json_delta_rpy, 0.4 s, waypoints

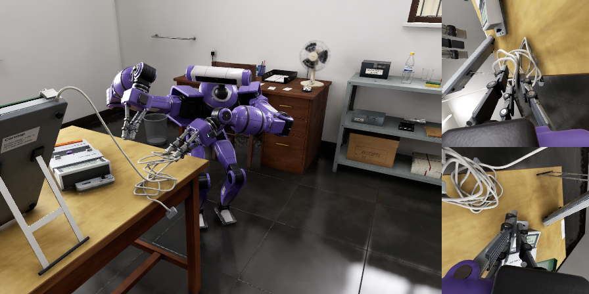R 670 -495 947, 50 -36 -79, 20 -84 51, 6. L 710 -325 864, 34 -83 -44, -17 41 -90, 21. Camera 1815 -474 1376, -88 26 -40, 28 96 1

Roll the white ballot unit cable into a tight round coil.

{"right": {"position": {"x": -0.2, "y": 0.6, "z": 0.6}, "rotation": {"roll": 0.0, "pitch": 0.2, "yaw": -0.4}, "grip": 0.06}, "left": {"position": {"x": -27.6, "y": 70.0, "z": 27.5}, "rotation": {"roll": -1.2, "pitch": -0.1, "yaw": 3.0}}}
